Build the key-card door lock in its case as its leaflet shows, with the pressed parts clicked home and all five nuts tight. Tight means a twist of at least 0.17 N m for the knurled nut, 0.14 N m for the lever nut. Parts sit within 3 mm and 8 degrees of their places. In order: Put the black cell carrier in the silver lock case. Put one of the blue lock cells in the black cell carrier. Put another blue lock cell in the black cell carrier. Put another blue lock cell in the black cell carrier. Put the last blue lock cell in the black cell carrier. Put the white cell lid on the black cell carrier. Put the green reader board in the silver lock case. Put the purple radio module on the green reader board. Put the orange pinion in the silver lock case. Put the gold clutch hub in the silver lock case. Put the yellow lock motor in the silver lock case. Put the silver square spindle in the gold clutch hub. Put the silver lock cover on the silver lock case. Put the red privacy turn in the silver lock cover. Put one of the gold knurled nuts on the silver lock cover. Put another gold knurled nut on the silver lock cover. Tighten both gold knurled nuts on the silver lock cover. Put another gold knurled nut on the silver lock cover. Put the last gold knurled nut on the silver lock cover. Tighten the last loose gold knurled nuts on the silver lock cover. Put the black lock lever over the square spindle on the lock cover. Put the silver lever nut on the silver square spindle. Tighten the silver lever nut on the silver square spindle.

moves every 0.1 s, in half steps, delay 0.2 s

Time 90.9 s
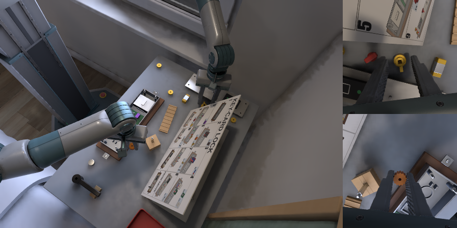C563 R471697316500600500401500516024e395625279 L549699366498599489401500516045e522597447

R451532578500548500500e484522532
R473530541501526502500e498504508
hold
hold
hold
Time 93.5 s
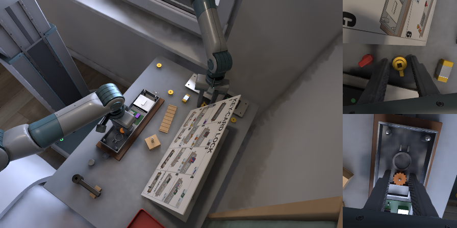C563 R460706334500600500415500553031e388634290 L549708366497599489402499518042e520601443

R501464490
R503438477e516476460
R509418448e520456432
R512410418e517444418 L497492499
R519410394 L497466499
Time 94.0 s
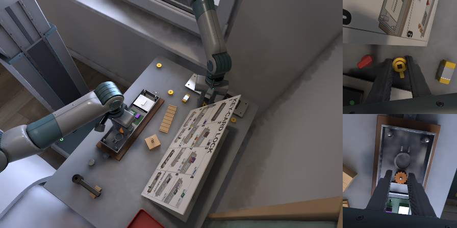C563 R461701333500600499415500553031e389632288 L549709367497599488402500518027e519601443

R520416381 L497436499500500500490
R522434371 L498408501e527456530
R522454364 L493398500500496500500e526452533
R523478361 L468402498500478500500e520460534
R522500368 L439416492500454500500e506484534
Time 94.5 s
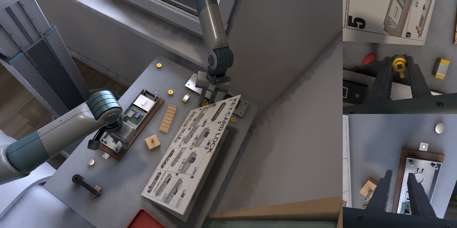C563 R465683311500600500415500553031e390619270 L549700366498599488402500518027e522597447

R515522403 L408444489501432502500e486518527
R508536442 L389472489501418502500e472542516
R504534475 L378490486498408501500e463556503
R499522491 L375498485498404501500
L372500483500402500500
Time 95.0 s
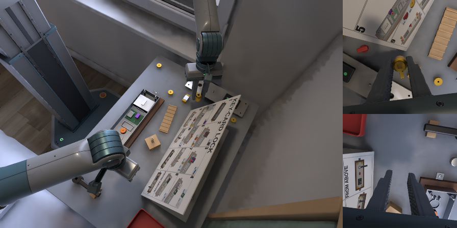C563 R469684286500600500415500553031e388612261 L535685365502599489402500482027e522596454

R497502499500500500500 L369502475500396500500
L364504466500390500500
R500498500 L362508456500386500500
L362510447500384500500e399598407
L365514436500382500500e384594394
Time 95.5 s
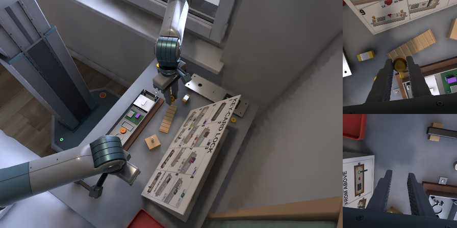C563 R469687285500600500415500553031e388612262 L507685360510599493441500419027e510612449

R498498501 L369516427500382500500e370586386
L372520417500382500500e357574380
L373522410499382498500e349560378
L376524408499384498500
L384528413499392498500
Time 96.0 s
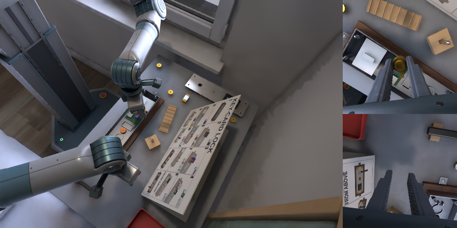C563 R469687285500600500415500553031e388612262 L479689346511599504526501403027e484632427

L411540436499420498500
L445550463499450498500
L477540485499476498500
L494522497
hold
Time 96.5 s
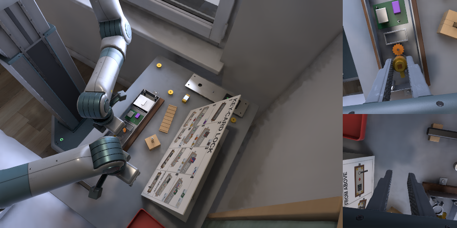C563 R469687284500600500415500553031e388612262 L456697329507599511583501444027e455639406

hold
hold
hold
hold
R500498504 L502498503
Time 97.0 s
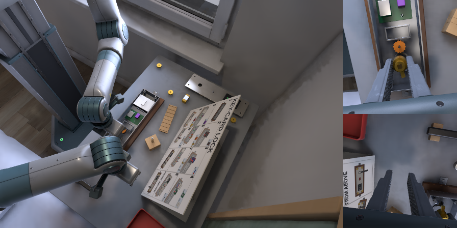C563 R469687285500600500415500553031e388612262 L455700328506599511585500447027e453639406

R501498506 L503498505
hold
hold
hold
L502504499500502500500
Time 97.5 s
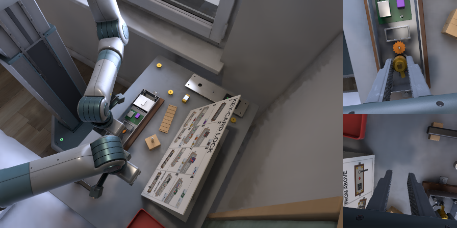C563 R469687285500600500415500553031e388613262 L456700329506599511585500447027e453639406

L503510498500506500500
L503510498
L500506500
L498506501
L499508503
L499512503
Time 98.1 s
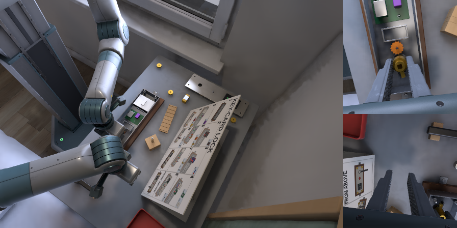C563 R469687285500600500415500553031e388613262 L456702328507599511584500445027e454639406

L499514503
L499514503
hold
hold
L498502501
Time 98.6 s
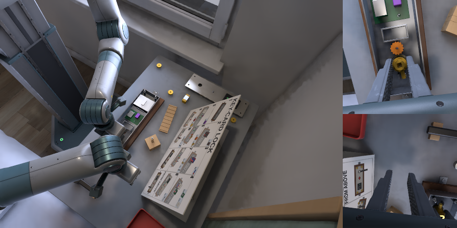C563 R469687285500600500415500553031e388613262 L456703328507599511584500445027e453639406

L499498503
L499496503
R499496503 L500496504
L500498504
L500500504
L499504503
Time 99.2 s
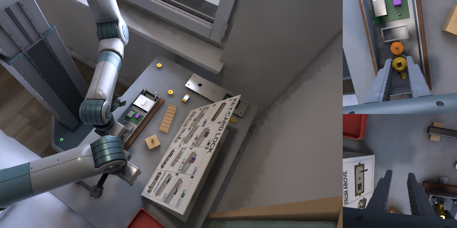C563 R469687285500600500415500553031e388613262 L456703328507599511584500445027e453639406

L499506503
hold
hold
L500504504
L503500505500498500500
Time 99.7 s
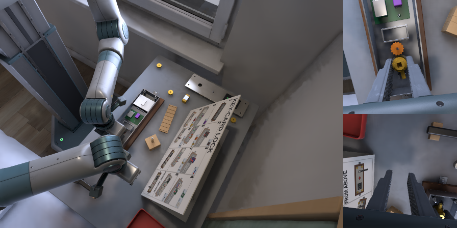C563 R469687285500600500415500553031e388613262 L456703328507599510584500445027e453639406

hold
L505500504
hold
L503500505
L501500506
L500500507
hold
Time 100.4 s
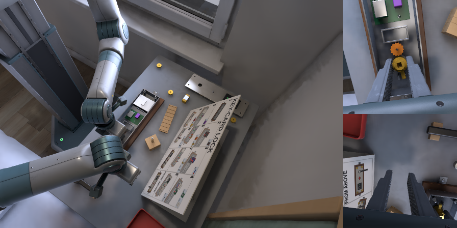C563 R469687285500600500415500553031e388613262 L457703329506599510584500446027e453639407

L497498506
L498498504
L498498501
hold
L500498500
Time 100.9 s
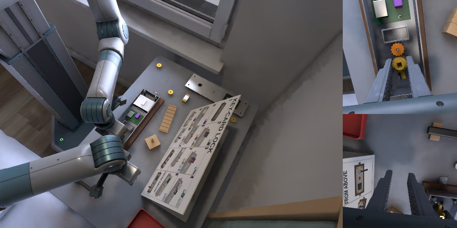C563 R469687285500600500415500553031e388613262 L457703329506599510584500446027e453640407

L503500501
hold
L502502503
L500506504
hold
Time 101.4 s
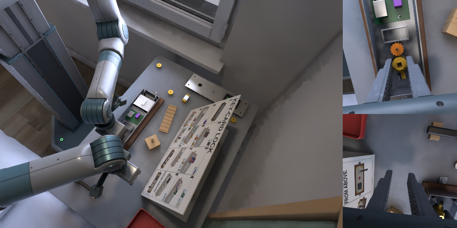C563 R469687285500600500415500553031e388613262 L457703329506599510584500446027e453639407

hold
hold
L500500504
L500496504
hold
L499496505
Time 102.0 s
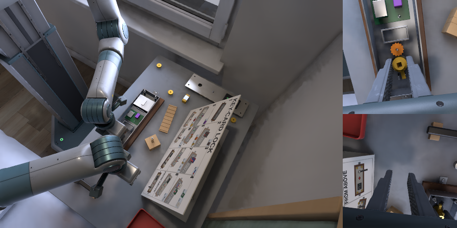C563 R469687285500600500415500553031e388613262 L457703329506599510584500446027e453640407

L499498505
L500500504
L500504504
L500506504
hold
hold
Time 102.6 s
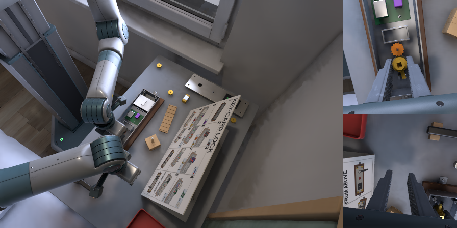C563 R469687285500600500415500553031e388613262 L457703329506599510584500446027e453640407

L501502506
L501500506502502499500
L501500509
L499500510
L500500504
L501500502
L503500505
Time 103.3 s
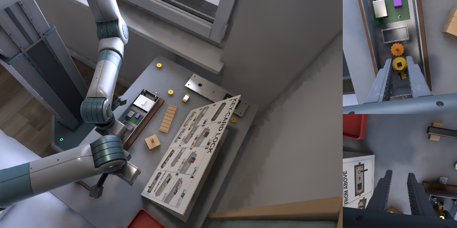C563 R469687285500600500415500553031e388613262 L457703329506599510584500445027e453640408

L503500510
L500500507
L498500504
L501500506
L504500507
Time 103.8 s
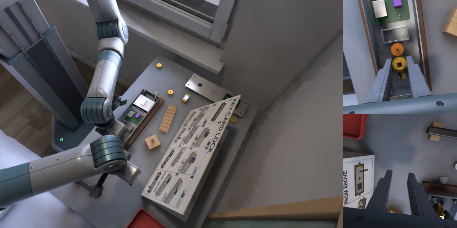C563 R469687285500600500415500553031e388613262 L457703329506599510583500445027e453640407

L501500506
L497500506
L500500504
L505500504
L502500508
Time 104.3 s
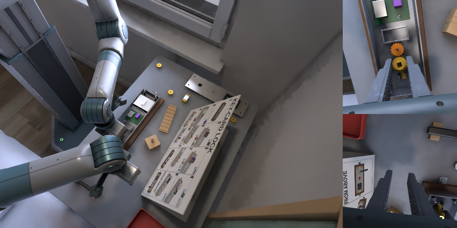C563 R469687285500600500415500553031e388613262 L457703329507599510583500445027e452640407

L499500510
L501502509
L501504506
hold
hold
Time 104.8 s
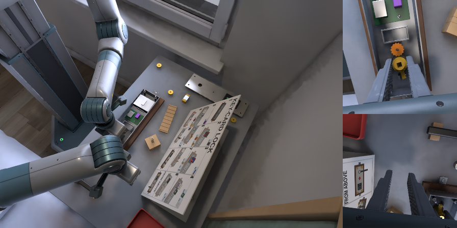C563 R469687285500600500415500553031e388613262 L457703329507599509583500445027e452640408

hold
L501498506
L501492506503502498500
L500490504513512490500e517484469
L500490504523522484500e532472444
L499496503521520485500e530472448
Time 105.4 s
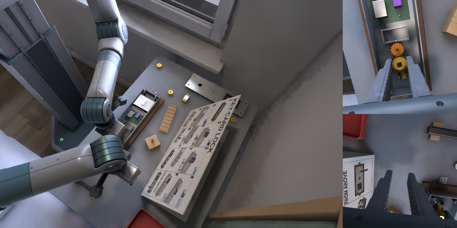C563 R469687285500600500415500553031e388613262 L457703329506599510583500445027e452640407

hold
L500502504
L501506506
hold
hold
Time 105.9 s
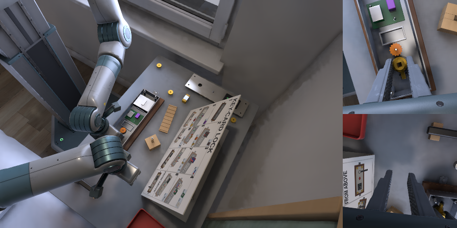C563 R469687285500600500415500553031e388612262 L457703328516597519577500436027e456636400

L501502506
hold
hold
L501500506502500499515
L501500506502500499507
hold
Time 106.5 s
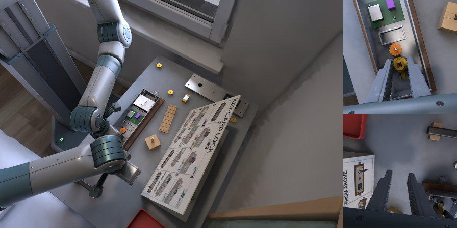C563 R469687285500600500415500553031e388613262 L457703328516597519577500436027e456636400

hold
hold
L498496501
L499490503
L510466508498506501500
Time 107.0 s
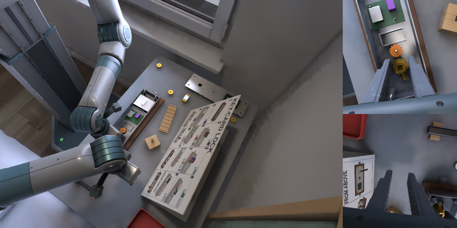C563 R469687285500600500415500553031e388612262 L457704329516597520577501436034e456636400

L526444520498516501505
L562448542495534503500e577498557
L597468566494554506506e609492591
L622486581494568510500e632482617
L629494589494572513504e632468626
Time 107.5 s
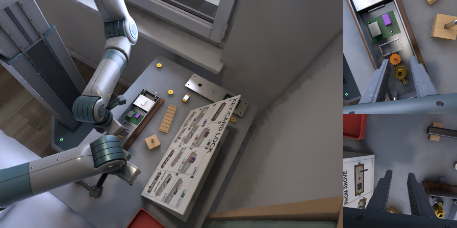C563 R469687285500600500415500553031e388613262 L463696333517597516568500427044e462636404

L629498589494574513500e626456628
L627500590496574514504e618444625
L626500591498574513500e610434619
L627500590499574514504
L628500592499574514500
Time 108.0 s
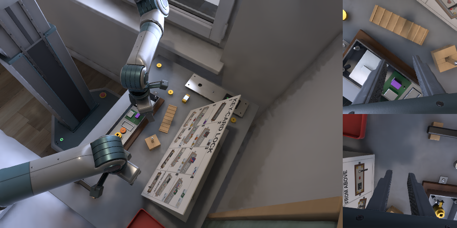C563 R469687285500600500415500553031e388612262 L491695352513599503519500402052e490629431

L627502593501574513504
L624504592503572512500
L615510585504568511500
L589526564503552510500
L555540542503534505500
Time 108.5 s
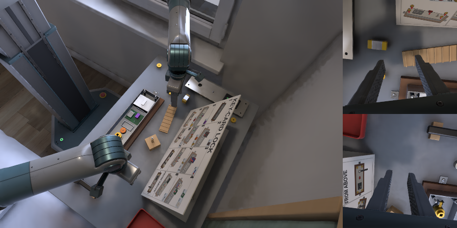C563 R469687285500600500415500553031e388612262 L519696371503600499464500407060e508613454

L524534521
L508518509500506500504
hold
L498500501
L498498501499500498497
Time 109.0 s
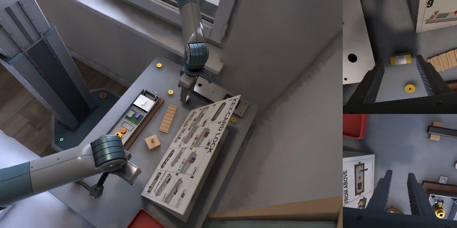C563 R469687285500600500415500553031e388612262 L529702378499600500446500416064e512609458

hold
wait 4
L497498499
hold
hold
L496520498500500500497e500504484
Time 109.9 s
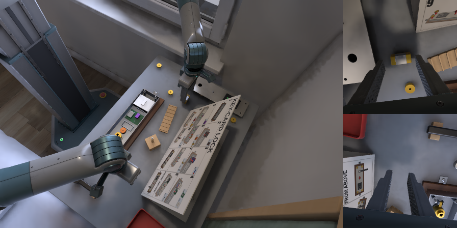C563 R469687285500600500415500553031e388612262 L529703379500600500446500416061e512609458

L497540495
L497540495
L497526499
hold
L498502501500500500478
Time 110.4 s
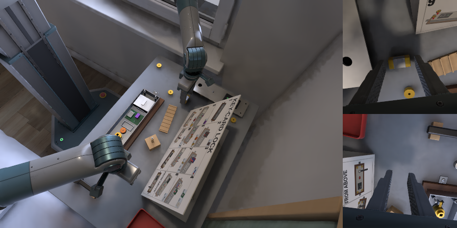C563 R469687285500600500415500553031e388612262 L528708377500600500446500416058e511610455

hold
hold
hold
L498500501500500500491
hold
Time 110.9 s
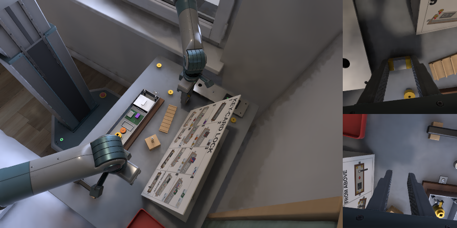C563 R469687285500600500415500553031e388612262 L529709378500600500446500416043e510611455

L496494500500502500500
L485472495500510500500
L469446483500522500500
L434436462500546500500
L399442443500568500500
L374452428500584500500
L365458424500590500500e509500425
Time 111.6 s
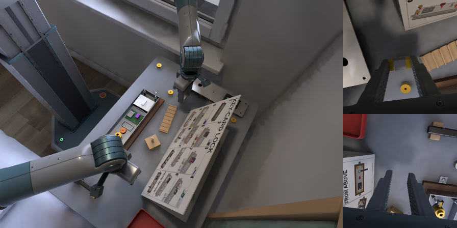C563 R469687285500600500415500553031e388612262 L524702375500600500436500423043e512609455

L364466422501592502500
L362474423501594502500
L361484422501594502500
L359492423500594500500
L362500423500592500500
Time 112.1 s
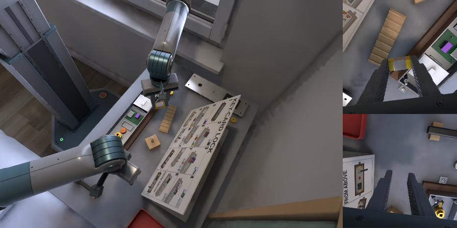C563 R469687285500600500415500553031e388612262 L495694358500600500402500480043e513609440

L371508430500588500500e469504381
L404526447500566500500
L440540468498542501500
L471536487
L489518497498508501500
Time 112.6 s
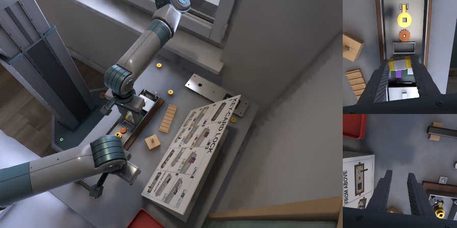C563 R469687285500600500415500553031e388612262 L467695342501600501411500545043e507611415

hold
hold
hold
L500506500500498500500
L503512501
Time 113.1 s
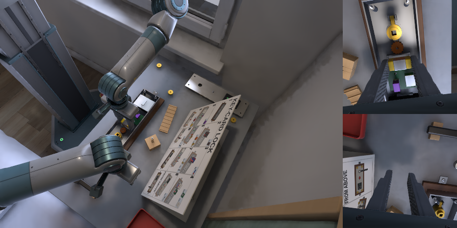C563 R469687285500600500415500553031e388612262 L464700340500600500415500553043e504613412

L501512502
L501508502
L499508503
L499512503
L499510503
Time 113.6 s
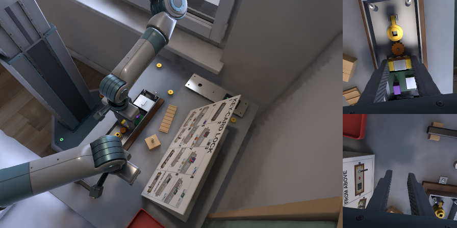C563 R469687285500600500415500553031e388612262 L464702340500600500415500553043e504614412

hold
hold
L499504503
L499498503
L500498504
L501498506
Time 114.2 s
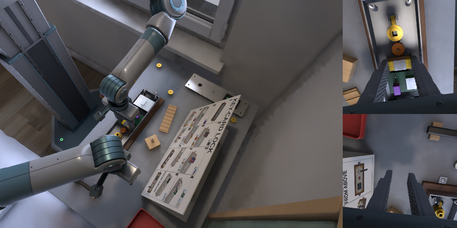C563 R469687285500600500415500553031e388612262 L464702340500600500415500553043e503614412

hold
L500500504
L499504503
L501508502
hold
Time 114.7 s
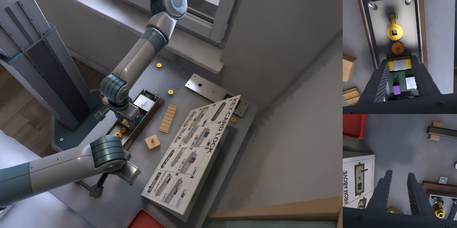C563 R469687285500600500415500553031e388612262 L464702341500600500415500553043e504614413

hold
L499500503
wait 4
L500498504
hold
hold
L500502504
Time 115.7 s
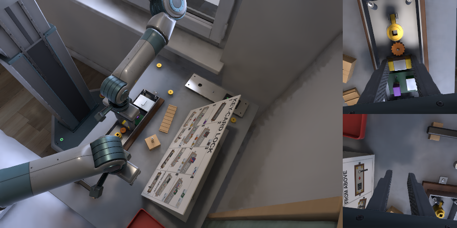C563 R469687285500600500415500553031e388612262 L464704340500600500415500553043e503615413

L500506504
hold
L500502504500500500514
L500500504500500500507
L500500504
